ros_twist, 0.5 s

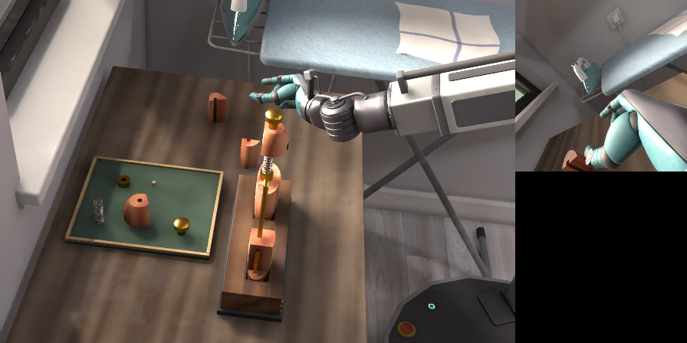R 576 -415 89, 78 -54 -32, -61 -78 -15, 33, tips 15 12 122, 15 83 123, 6 36 87, -9 31 78, -18 32 70. Base. Camera 1021 770 1053, -26 -68 -69, -96 28 9

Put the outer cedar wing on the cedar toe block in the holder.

twist: {linear: {x: 0.037, y: -0.038, z: -0.005}, angular: {x: 0.52, y: -0.15, z: -1.40}}
gripper: {position: 0.033}
thumb: {thumb_x: 0.000, thumb_y: 0.000, thumb_z: 0.000}
index: {index_x: 0.000, index_y: 0.000, index_z: 0.000}
middle: {middle_x: 0.000, middle_y: 0.000, middle_z: 0.000}
ring: {ring_x: 0.000, ring_y: 0.000, ring_z: 0.000}
little: {little_x: 0.000, little_y: 0.000, little_z: 0.000}
cmd_vel: {linear: {x: 0.000, y: 0.000}, angular: {z: 0.000}}
